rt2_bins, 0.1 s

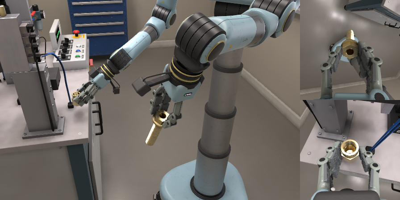R 446 -438 920, 68 -44 -58, -53 -85 2, 36. L 585 41 1107, -11 -37 -92, -46 -80 37, 32. Camera 1023 301 1471, -70 -48 -53, -56 83 0

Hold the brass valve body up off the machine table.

0 128 137 133 127 131 139 255 128 128 128 128 128 128 255
